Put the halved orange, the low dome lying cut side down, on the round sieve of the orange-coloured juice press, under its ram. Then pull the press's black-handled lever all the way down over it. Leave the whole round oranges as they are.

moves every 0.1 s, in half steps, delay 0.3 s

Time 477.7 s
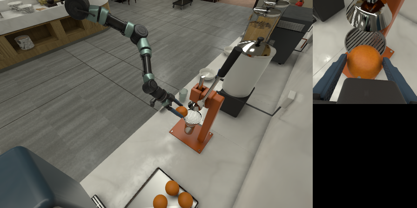C549 R539671380570571494491501400071e476588446

R533526498
R522522499
R513518498
hold
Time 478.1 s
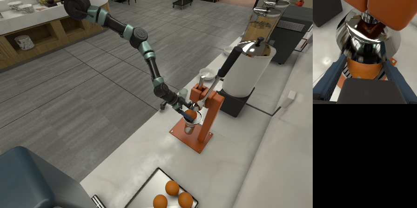C549 R550676378570571494491500400071e476588439

R501502502500500500509
hold
hold
hold
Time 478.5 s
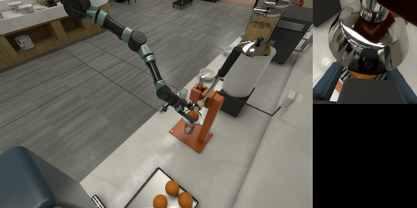C549 R552679378570571494490500400071e474590434

hold
hold
R487486499
R473472500
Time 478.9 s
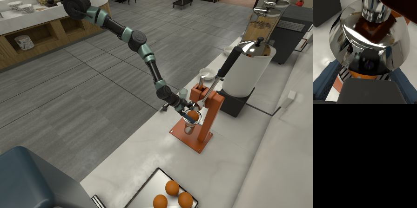C549 R552679378570571494490500400080e474590434

R455456506499500498500
R438446506499502498500e512478563
R426438505500504497500e510474560
R419434505500504497500e506476552
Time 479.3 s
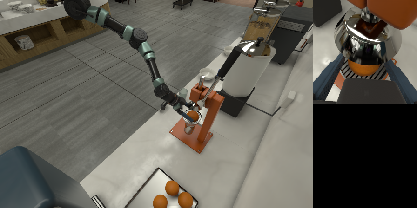C549 R548675379571571493490500400080e475589438

R427424502501504494500e506474545
R442414496500506493500e509466533
R463404487500508493500
R487396482501508492476
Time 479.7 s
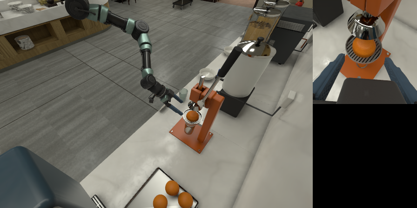C549 R532660380572569491487500401080e477584452

R511394477501508492500e517450500
R527398473501508492500e519442496
R536400471501508492500e515448494
R540400470500508490500e512450493
